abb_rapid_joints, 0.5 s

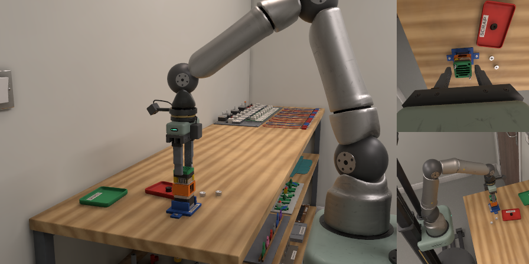R joints 35 16 48 116 -15 54 21, 458 55 116, 0 0 -100, 1 -100 0, 56. Torso joints 432. Camera 59 998 414, 35 -92 -20, -93 -36 0
MoveAbsJ [34.8,16.2,48.4,115.8,-14.6,54.3,20.6], vmax, fine, tool0;
g_MoveTo 56.1;
Set_torso [431.9];

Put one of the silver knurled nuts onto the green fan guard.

MoveAbsJ [49.5,12.6,56.4,114.1,-12.0,59.5,-21.9], vmax, fine, tool0;
g_MoveTo 33.7;
